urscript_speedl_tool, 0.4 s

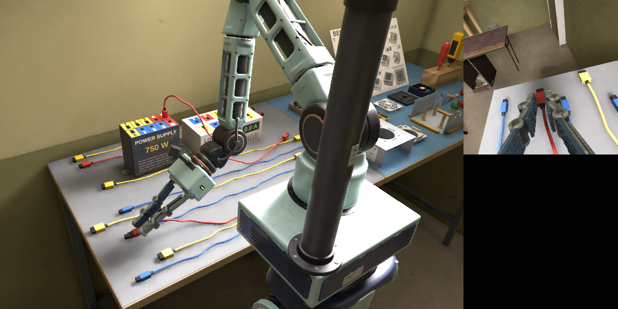R -177 654 680, -68 54 -50, -59 0 81, 15. Base. Camera 717, 2 55 83, 100 -4 0

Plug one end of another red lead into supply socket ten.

speedl(in_tool([0.018, 0.116, -0.182, 0.00, -0.64, 0.01]), a=5)
rq_move(255)
set_base([0.000, 0.000, 0.000])
